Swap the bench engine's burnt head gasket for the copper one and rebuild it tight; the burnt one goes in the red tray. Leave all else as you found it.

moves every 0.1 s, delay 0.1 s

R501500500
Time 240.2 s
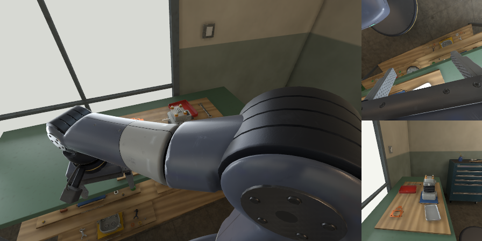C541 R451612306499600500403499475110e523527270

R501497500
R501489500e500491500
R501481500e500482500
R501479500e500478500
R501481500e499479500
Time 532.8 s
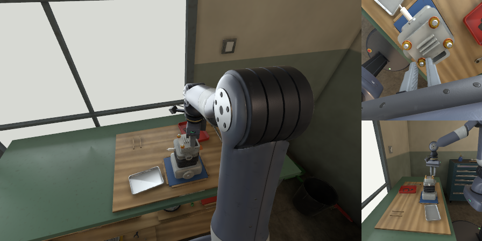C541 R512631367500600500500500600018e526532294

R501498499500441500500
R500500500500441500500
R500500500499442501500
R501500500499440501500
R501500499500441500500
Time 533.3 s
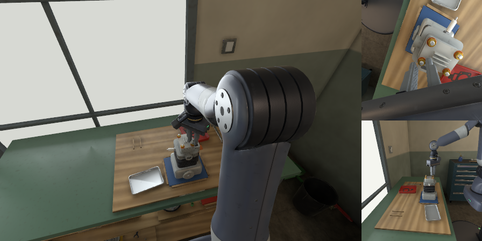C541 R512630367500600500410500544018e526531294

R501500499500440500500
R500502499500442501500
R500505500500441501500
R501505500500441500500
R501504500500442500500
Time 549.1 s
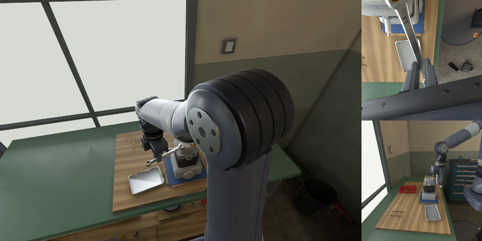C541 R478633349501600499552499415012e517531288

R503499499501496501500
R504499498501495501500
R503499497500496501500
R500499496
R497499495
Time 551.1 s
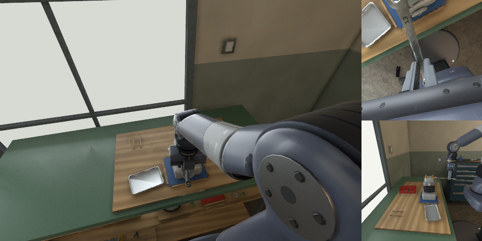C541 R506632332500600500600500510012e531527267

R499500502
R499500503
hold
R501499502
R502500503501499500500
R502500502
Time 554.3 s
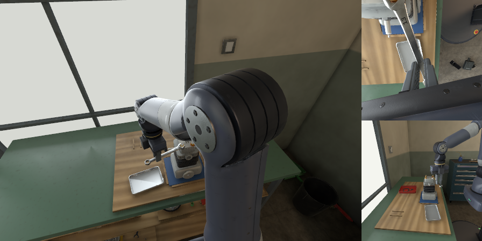C541 R476633353502600498536497407013e514533294

R495499534503530501500
R499499528503523501500
R501500523503518500500
R502500519503514500500
R502500516503511500500
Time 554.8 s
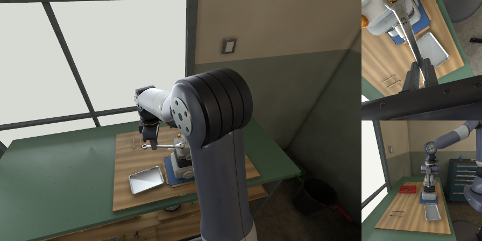C541 R473633364501600497497497400013e511536301

hold
hold
R503500507504497500500
R502499500504490501500
R503499496503489500500
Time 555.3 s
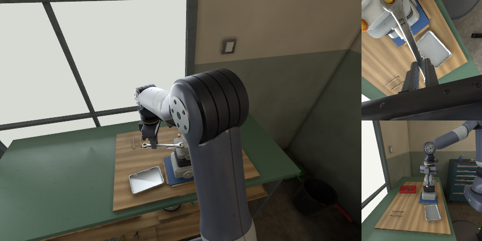C541 R473633365500600497493497400013e511536302

R503500494501492499500
R498499493500494500500
R495498495
R493498496
R493497497
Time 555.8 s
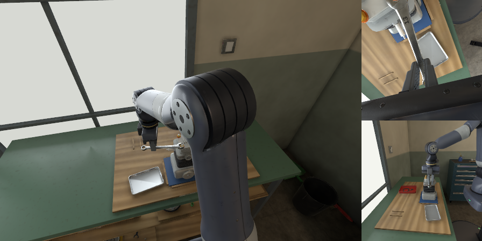C541 R472633361500600500506500400012e511535298

R495490498
R498483501500502500500
R504485512500508500500
R510492525500516500500
R515498538500523500500
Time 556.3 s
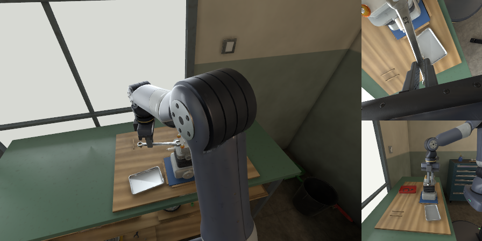C541 R470627363500600500501500400012e512535298

R519500547501528499500
R522500553501532499500
R524499555500534500500
R523499553500532500500
R521500549501530500500
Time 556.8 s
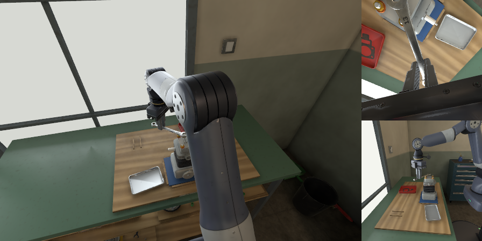C541 R480627389500600499449499414012e511544314

R517502538501524500500
R514505525501517500500
R509510511501509499500
R505513500
R502510497
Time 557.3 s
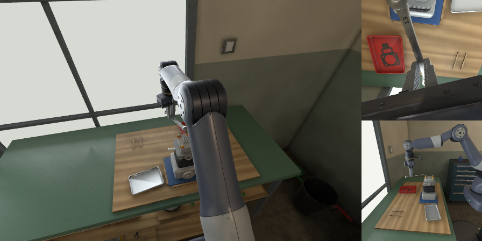C541 R488631407500600500420500440012e512554327

hold
R501499499
hold
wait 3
R501498498
hold
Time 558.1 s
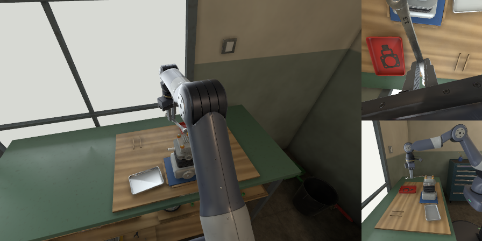C541 R489632406500600500420500440012e512554328

hold
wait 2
R502499498
R503500497
R503499497
R502499497
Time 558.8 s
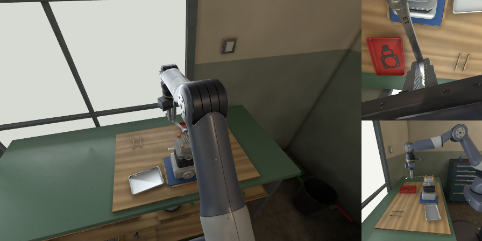C541 R489632406500600500420500440012e513553327

hold
R501499497
R501499497
R500498497
R500499497
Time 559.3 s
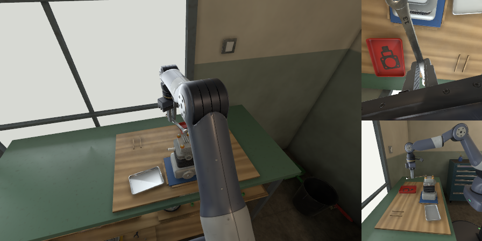C541 R489632405500600500420500440012e513552326

R501499496
R502499497
R503499498
R504499498
hold
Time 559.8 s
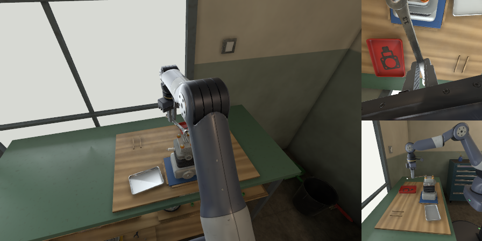C541 R490633404501600500420500440012e513552325

R502499499
R502499499
hold
hold
R502499498
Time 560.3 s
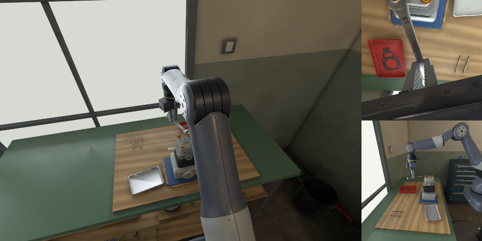C541 R490632404500600500420500440012e513552325

R504500498
R507500501500505500500
R510500505500510500500
R515500508500516500500
R522499510501523500500
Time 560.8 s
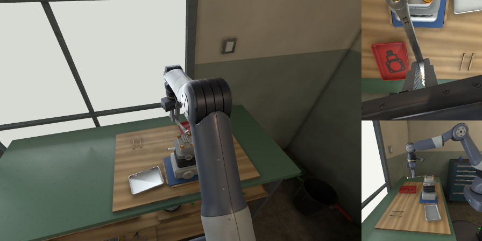C541 R495633406500600499412500453012e515553327

R529499510501529500500
R534499508501533500500
R537499504501536499500
R539499499501537499500
R539499494500537499500
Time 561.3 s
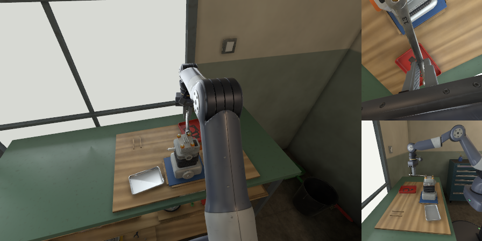C541 R509633409499600500400499506012e521553329

R538499488500537499500
R536498483500537498500
R533498479500536498500
R530499475499536499500
R527498470499537499500
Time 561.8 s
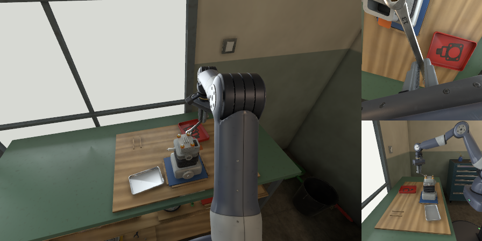C541 R527633403499600501427499568012e529547323

R523499467498537499500
R519499463498537499500
R514498461498537499500
R509498461498536499500
R504499463497533500500
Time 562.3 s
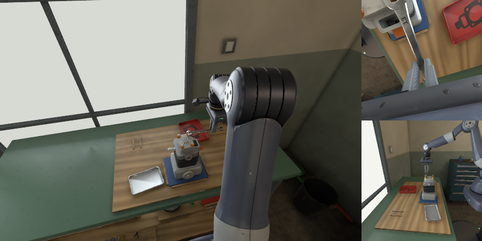C541 R536633386500600503486497599012e533538309

R500499467497528500500
R498499473497522500500
R497499478497517501500
R497499480497514501500
R497499483497511501500
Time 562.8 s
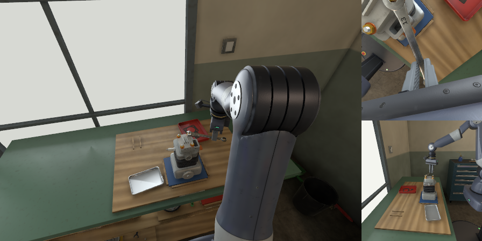C541 R536633374500600502528497596013e532533298

hold
hold
hold
R498500489498505501500
R498500487498507501500
hold
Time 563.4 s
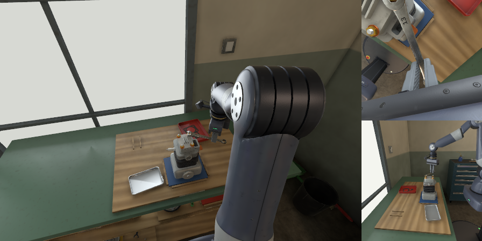C541 R535633373500600503534497594013e532532296

hold
hold
R498499489497505500500
R497499487497507500500
hold
hold
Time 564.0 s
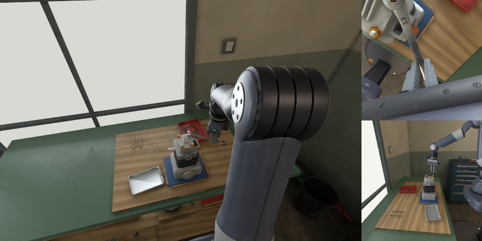C541 R535633371501600503540497592013e532532295

hold
R497500489497505501500
R496500487497507501500
hold
R498500491
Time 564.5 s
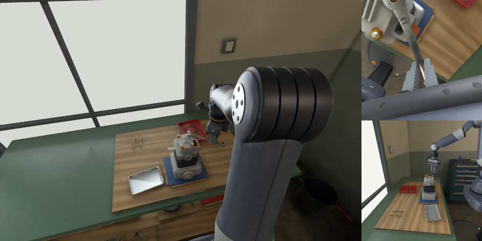C541 R534633370501600503544497590013e532532294

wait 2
R497500489497505501500
R496500487497507501500
R496500488497506501500
R497500490497504501500
hold
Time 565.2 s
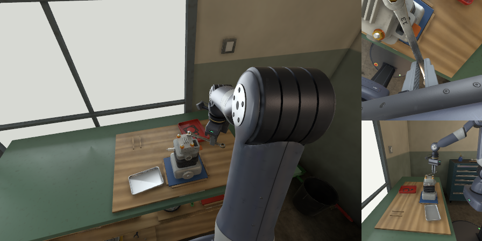C541 R534633369501600503548497588013e532531293

hold
R496500489497505501500
R496500488497506501500
R496500488497505501500
hold
hold
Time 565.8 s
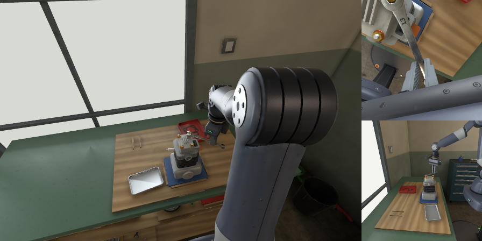C541 R534632368501600504551496586013e531531292

R499500495496497501500
R501500500496491501500
R503501504497490501500
R504500506499490500500
R504500503
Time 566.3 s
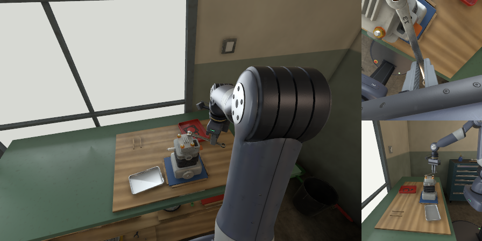C541 R535633370500600500542500591012e532532296

R506499499
R509499498
R509497497
R506489498500497500500
R501481498500492500500
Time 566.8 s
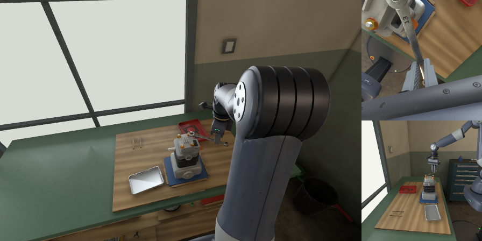C541 R539632370500600500537500593012e533532296

R491486496500474501500
R479494494500455501500
R473498493500446501500
R470499492500443501500
R472499493500444501500
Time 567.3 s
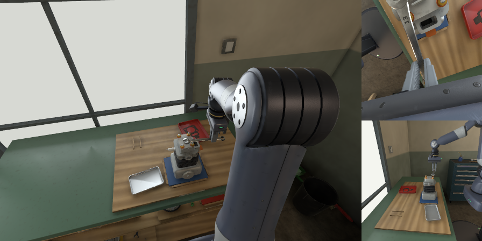C541 R530627368500600500468500595012e530531292

R471499492500442501500
R471500493500442501500
R471499492500443500500
R470500492499442500500
R471500491499442501500
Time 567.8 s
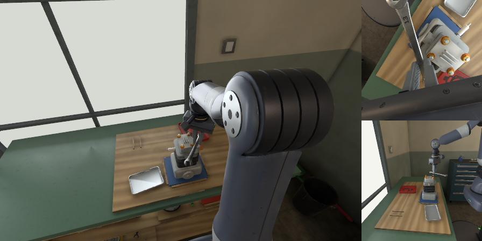C541 R515627364500600500403500526012e527530289

R471500492499443501500
R472498491500443501500
R471499492500443501500
R472499492500444501500
R471500491499442500500
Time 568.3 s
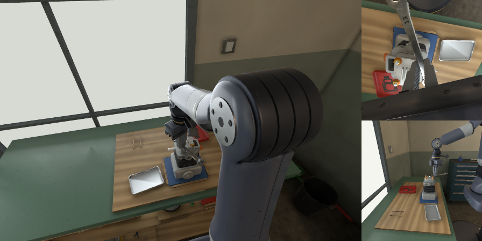C541 R499627360500600500432500426012e523530288

R472500491499442500500
R472499492500444501500
R474499492500444501500
R475501491500444501500
R478505494499451500500
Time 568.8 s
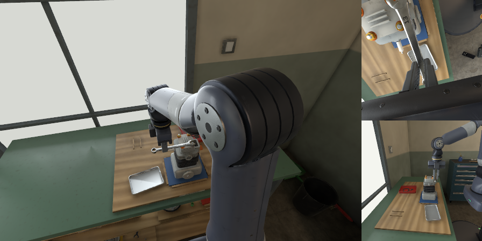C541 R483627355500600500534500406012e519531288

R489511499500471500500
R498514503500490501500
R502509502
R502503501500500500500
hold
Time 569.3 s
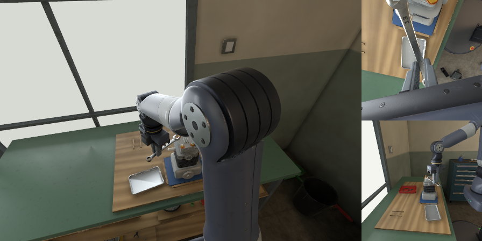C541 R477632354500600500573500432012e516532291

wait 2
R502499500
R502499501
R503499501
R503500501
R503500501
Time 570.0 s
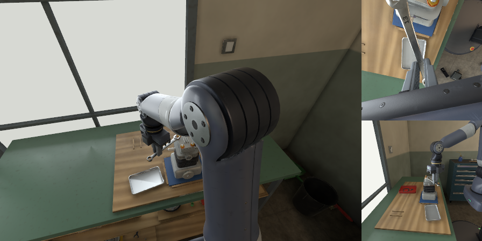C541 R478632355500600500574500432012e516532292

R503499500
R503499500
R504499500
hold
R504499499
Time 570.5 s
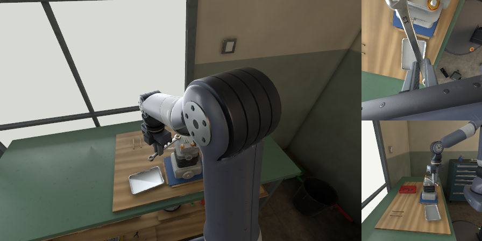C541 R479632355500600500574500433012e516532292

R503499499
R502499501
R501500502
hold
R501499500
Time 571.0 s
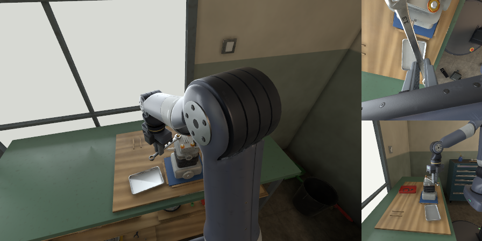C541 R479632356500600500574500433012e516532292

hold
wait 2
R501500502
R502500505500501500500
R499500507500505500500
R494500508501510500500
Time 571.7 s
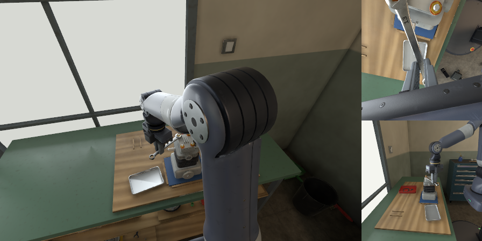C541 R479633358500600500571500430012e515533294

R489500512501517500500
R487500518500523500500
R486500524500529500500
R487500529501533500500
R491499532501534501500
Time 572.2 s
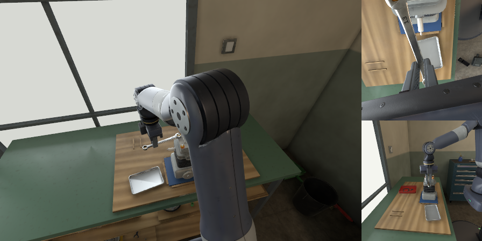C541 R472633367501600499538499407012e511536301

R495499534501535501500
R499500535501535500500
R504500535501535500500
R509500536502536500500
R514500534502536500500
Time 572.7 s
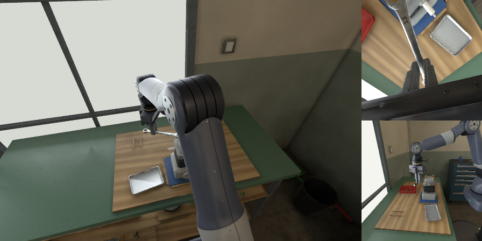C541 R471633387501600498466499406012e506546316

R519499532502536500500
R524499530502537500500
R528499527502537500500
R531499524502537499500
R534499520502537499500
